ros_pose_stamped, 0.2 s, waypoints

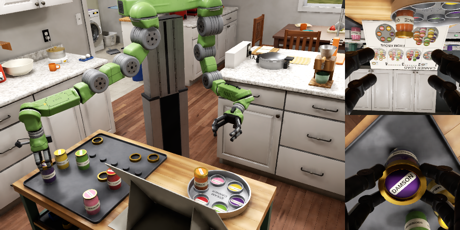R 172 -791 98, 0 0 -100, -98 18 0, 39, tips 19 -27 146, 18 27 146, -18 28 146, -18 -28 146. L 514 -59 158, 39 -86 -34, 91 41 0, 67, tips 19 42 146, 18 -41 147, -18 -42 146, -18 42 146. Base. Camera 1420 -846 883, -77 44 -46, 52 85 -5
right_pose: {position: {x: 0.1717, y: -0.7909, z: 0.0976}, orientation: {x: 0.639, y: -0.769, z: 0.000, w: 0.002}}
right_gripper: {position: 0.0389}
right_thumb: {thumb_x: 0.0187, thumb_y: -0.0274, thumb_z: 0.1458}
right_index: {index_x: 0.0184, index_y: 0.0275, index_z: 0.1458}
right_middle: {middle_x: -0.0184, middle_y: 0.0281, middle_z: 0.1457}
right_ring: {ring_x: -0.0184, ring_y: -0.0282, ring_z: 0.1457}
left_pose: {position: {x: 0.5138, y: -0.0590, z: 0.1583}, orientation: {x: 0.445, y: 0.688, z: -0.312, w: 0.482}}
left_gripper: {position: 0.0670}
left_thumb: {thumb_x: 0.0185, thumb_y: 0.0416, thumb_z: 0.1464}
left_index: {index_x: 0.0184, index_y: -0.0415, index_z: 0.1465}
left_middle: {middle_x: -0.0184, middle_y: -0.0418, middle_z: 0.1464}
left_ring: {ring_x: -0.0184, ring_y: 0.0424, ring_z: 0.1463}
base: {forward: 0.0000, left: 0.0000, turn_left: 0.000}

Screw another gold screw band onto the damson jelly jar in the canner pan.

right_pose: {position: {x: 0.1728, y: -0.7892, z: 0.0925}, orientation: {x: 0.482, y: -0.876, z: -0.001, w: 0.002}}
right_gripper: {position: 0.0242}
right_thumb: {thumb_x: 0.0173, thumb_y: 0.0009, thumb_z: 0.1347}
right_index: {index_x: 0.0214, index_y: -0.0144, index_z: 0.1243}
right_middle: {middle_x: -0.0164, middle_y: -0.0139, middle_z: 0.1247}
right_ring: {ring_x: -0.0164, ring_y: 0.0130, ring_z: 0.1256}
left_pose: {position: {x: 0.5136, y: -0.0591, z: 0.1585}, orientation: {x: 0.445, y: 0.688, z: -0.312, w: 0.482}}
left_gripper: {position: 0.0675}
left_thumb: {thumb_x: 0.0185, thumb_y: 0.0417, thumb_z: 0.1471}
left_index: {index_x: 0.0184, index_y: -0.0413, index_z: 0.1463}
left_middle: {middle_x: -0.0184, middle_y: -0.0414, middle_z: 0.1458}
left_ring: {ring_x: -0.0184, ring_y: 0.0425, ring_z: 0.1460}
base: {forward: 0.0000, left: -0.0002, turn_left: 0.001}
